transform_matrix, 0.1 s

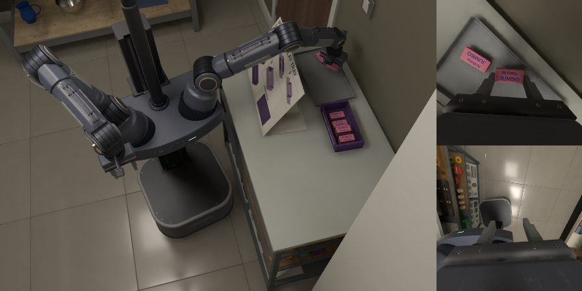R 317 -225 283, 0 0 -100, 0 -100 0, 60. L 96 801 36, -9 20 -98, 90 43 0, 61. Base. Camera 1081 -146 1545, -48 17 -86, 43 90 -6
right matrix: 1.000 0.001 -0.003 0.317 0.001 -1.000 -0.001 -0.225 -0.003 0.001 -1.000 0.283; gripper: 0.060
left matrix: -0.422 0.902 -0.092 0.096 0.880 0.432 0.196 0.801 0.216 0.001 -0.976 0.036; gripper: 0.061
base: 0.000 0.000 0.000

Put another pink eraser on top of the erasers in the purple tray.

right matrix: 1.000 0.001 -0.003 0.316 0.001 -1.000 0.000 -0.226 -0.003 0.000 -1.000 0.283
left matrix: -0.453 0.886 -0.094 0.109 0.866 0.463 0.190 0.794 0.212 0.004 -0.977 0.078; gripper: 0.050
